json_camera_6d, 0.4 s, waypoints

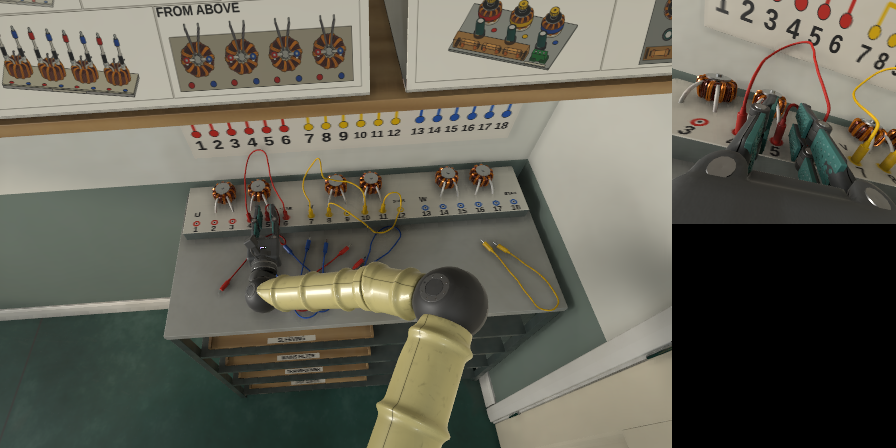R -189 -24 1089, -7 -84 54, 100 -7 1, 27. Base. Camera 965, -3 -54 -84
{"arm": {"position": [-0.189, -0.024, 1.089], "rotation": [-0.034, -0.543, -0.839, 0.997, -0.074, 0.007], "gripper": 0.027}, "base": [0.000, 0.000, 0.000]}

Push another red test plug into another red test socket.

{"arm": {"position": [-0.189, -0.019, 1.083], "rotation": [-0.036, -0.544, -0.838, 0.997, -0.075, 0.006], "gripper": 0.050}, "base": [0.000, 0.000, 0.000]}
